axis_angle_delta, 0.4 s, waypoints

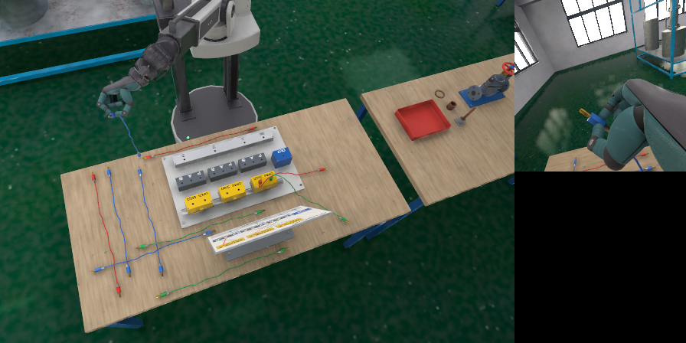R 624 -503 1354, 74 -37 -56, -40 -91 7, 0, tips 18 36 105, 19 58 105, 7 32 71, -8 29 65, -18 31 58. Base. Camera 1330 -372 2276, -38 23 -90, 35 93 9

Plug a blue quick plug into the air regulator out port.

position: 0.4 0.1 -0.1; rotation: -0.38 0.90 -0.20 0.1; thumb: 0.0 0.5 -0.4; index: 0.1 -0.4 -0.2; middle: 0.0 0.0 0.0; ring: 0.0 0.0 -0.1; little: 0.1 0.0 0.1
base: -1.4 -0.2 0.0
